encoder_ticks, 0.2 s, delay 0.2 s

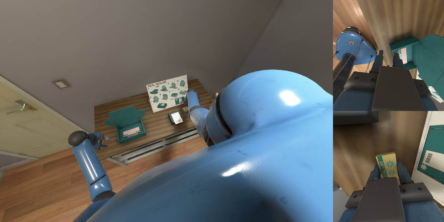R joints 40 34 37 0 -71 -124, 476 -553 14, 0 0 -100, 99 -10 0, 49. L joints -1 8 103 10 -103 54, 507 169 168, 13 -18 -98, 75 -62 21, 30. Torso joints 719. Base. Camera 88 -40 907, 45 -31 -84, -57 -82 0
2508,2431,2470,2048,1244,632,49,2036,2142,3220,2166,873,2664,30,719,0,0,2048

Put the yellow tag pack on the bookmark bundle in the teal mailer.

2508,2430,2473,2048,1242,632,44,2036,2142,3220,2166,872,2664,30,719,0,0,2048
